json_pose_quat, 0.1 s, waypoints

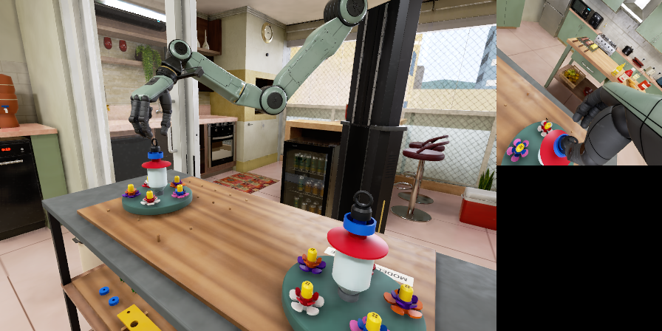R 740 39 243, 0 0 -100, 78 63 0, 40, tips 19 27 149, 31 86 150, 8 85 150, -13 48 80. Base. Camera 725 826 345, -33 -91 -26, -94 33 3
{"arm": {"position": [0.740, 0.039, 0.243], "rotation": [0.002, 0.430, 0.903, 0.000], "gripper": 0.040, "thumb": [0.019, 0.027, 0.149], "index": [0.031, 0.086, 0.150], "middle": [0.008, 0.085, 0.150], "ring": [-0.013, 0.048, 0.080]}, "base": [0.000, 0.000, 0.000]}

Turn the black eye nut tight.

{"arm": {"position": [0.739, 0.038, 0.228], "rotation": [0.001, 0.431, 0.903, -0.001], "gripper": 0.031, "thumb": [0.019, 0.032, 0.149], "index": [0.031, 0.082, 0.150], "middle": [0.008, 0.081, 0.150], "ring": [-0.013, 0.049, 0.080]}}
